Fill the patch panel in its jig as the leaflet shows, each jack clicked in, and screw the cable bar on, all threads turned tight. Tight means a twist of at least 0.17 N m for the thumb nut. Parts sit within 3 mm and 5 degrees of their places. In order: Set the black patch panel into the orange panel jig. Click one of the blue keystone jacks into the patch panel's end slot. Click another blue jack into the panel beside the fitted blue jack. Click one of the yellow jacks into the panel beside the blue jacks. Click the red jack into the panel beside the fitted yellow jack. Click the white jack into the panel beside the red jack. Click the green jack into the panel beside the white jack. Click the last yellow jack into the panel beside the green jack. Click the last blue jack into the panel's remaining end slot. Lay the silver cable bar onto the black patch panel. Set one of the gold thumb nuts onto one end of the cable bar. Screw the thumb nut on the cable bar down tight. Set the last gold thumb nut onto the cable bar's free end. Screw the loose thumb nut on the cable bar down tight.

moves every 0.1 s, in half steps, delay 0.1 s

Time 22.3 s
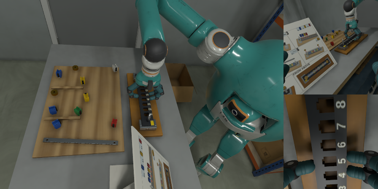C551 R523640356501600500599499511043t500470629i512529630m488529630e518569430 L597594259420520556559528576126t500575645i512426647m488426647e687641242

Rt500496502i500504503m500504503
Rt500497502
hold
R500494500t500499501
R500486500
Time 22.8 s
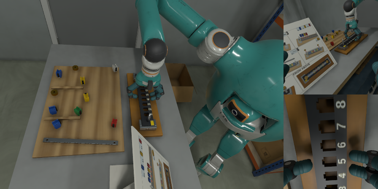C551 R523641356501600500599499511051t500466631i512533633m488534633e518569430 L597594259420520556559528576126t500575645i512426647m488426647e687641242

R500476500
R500468500
R500468500
R500474500
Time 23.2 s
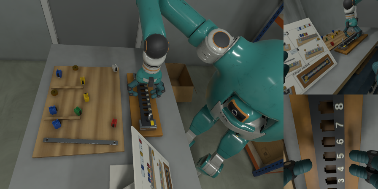C551 R523636356501600500599499512052t500465632i512534633m488534633e519568430 L597594259420520556559528576126t500575645i512426647m488426647e687641242

R500486500
hold
R500498500
hold
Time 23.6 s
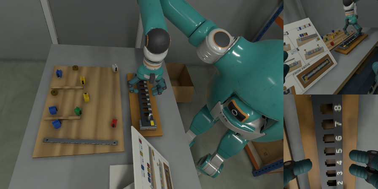C551 R523632356501600500599499512052t500465632i512534633m488534633e519567431 L597594259420520556559528576126t500575645i512426647m488426647e687641242

Ri500501500
Rt500495505i500505505m500505505
Rt500485511i500518512m500518512
Rt500471514i500526514m500527514
Rt500470510i500530509m500530509
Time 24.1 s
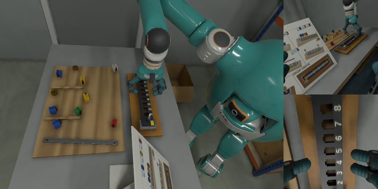C551 R523632356501600500599499512057t500463635i512537636m488536636e520567431 L597594259420520556559528576126t500575645i512426647m488426647e687641242

Rt500478504
Rt500486499
Ri500507499m500507499
Rt500496499
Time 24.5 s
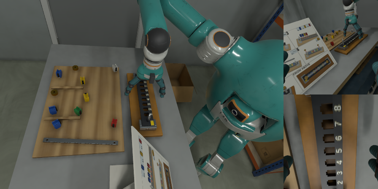C551 R523632356501600500599499512123t500429647i512569647m488569647e520567431 L597594259420520556559528576126t500575645i512426647m488426647e687641242

Rt500500499i500500499m500500499
R493492495500498500500t500512500i500489500m500488500
R481480491i500488500
R455478478500496500500t500512500i500489500m500488500
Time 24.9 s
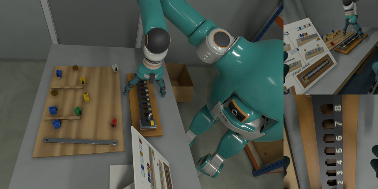C551 R523631356501600500599499512124t500428646i512569647m488569647e519567430 L597594259420520556559528576126t500575645i512426647m488426647e687641242

R428484464501492502500t500508500i500489500m500489500
R407494452501490502500t500506500i500489500m500488500
R396498445501490502500t500505500i500489500m500488500
R390500444501490502500t500505500i500489500m500488500
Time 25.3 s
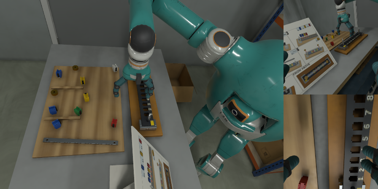C551 R509628349501600500599499517096t500442646i512555647m488554647e514570423 L597594259420520556559528576126t500575645i512426647m488426647e687641242

R390500444501490502500t500507500i500489500m500488500
R390500444499488503500t500508500i500488500m500488500e470522420
R389500442499488503500t500509500i500488500m500488500
R389498442500488504500t500509500i500488500m500488500
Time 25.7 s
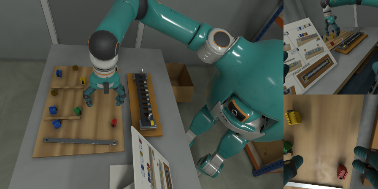C551 R488628338502600500597498524079t500447646i512544647m488542647e506577407 L597594259420521556559528576126t500575645i512426647m488426647e687641241

R389498442500490504500t500509500i500488500m500489500
R397502447500490504500t500509500i500495500m500495500
R410504453500492504500t500511500i500494500m500496500
R428504464500492504500t500512500m500498500
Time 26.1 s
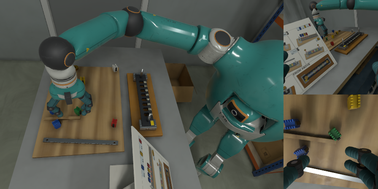C551 R462628325502600500595499533053t500459646i512530647m488528647e502581386 L597594259420521556559528576126t500575645i512426647m488426647e687641241

R452504477t500501499i500498499
R474502487t500505499i500494499m500495499
R488500495i500499500m500499500
Rt500509499i500496500m500496499
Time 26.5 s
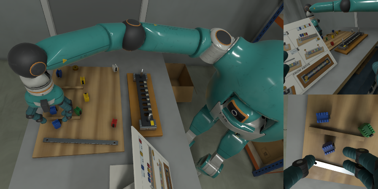C551 R451629319501600500593499536043t500467646i512527647m488527647e504582370 L597594259420521556559528576126t500575645i512426647m488426647e687641241

Rt500512497i500493498m500493498
Rt500501500i500501500m500501500
R499506498t500499501
R501516497
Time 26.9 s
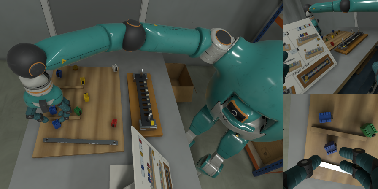C551 R450629319500600500593500536028t500476644i512521646m488521645e504582370 L597594259420520556559528576126t500575645i512426647m488426647e687641241

R503522498499498498500
R502518499
R500516500500500500500
R502520499i500501500
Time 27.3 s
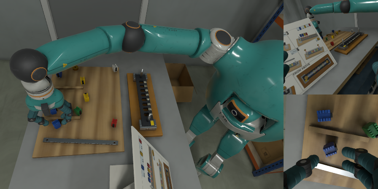C551 R451633319501600500593500537035t500473646i512525646m488525646e503584371 L597594259420520556559528576126t500575645i512426647m488426647e687641241

R500522500t500508500i500493500m500493500
R500522500t500502500i500499500m500499500
R500518500t500507498i500495499m500495499
Rt500505500i500495500m500495500
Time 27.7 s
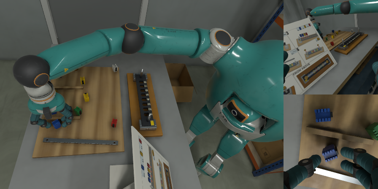C551 R451637319500600500593500536030t500476646i512523646m488523646e503586371 L597594259420520556559528576126t500575645i512426647m488426647e687641241

Ri500496500m500496500
Ri500496501m500496501
Rt500501500i500496500m500496500
Rt500504498i500497499m500497499
